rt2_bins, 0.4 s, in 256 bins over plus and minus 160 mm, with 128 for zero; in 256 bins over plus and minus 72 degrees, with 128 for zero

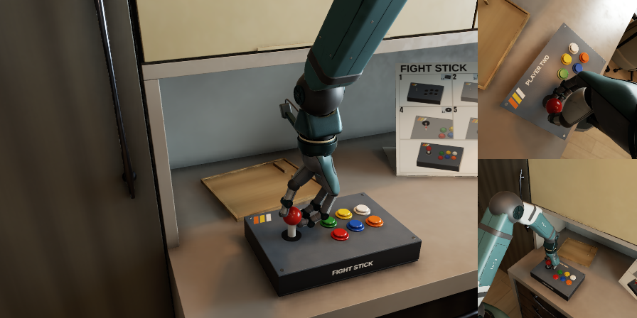R 549 -98 100, 28 53 -80, -36 -71 -60, 25, tips 9 26 124, 25 65 125, 7 67 125. Camera 78 362 519, 73 -53 -42, -60 -80 -4

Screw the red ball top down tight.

0 127 130 128 128 129 50 230 131 129 128 128 127 127 128 128 128
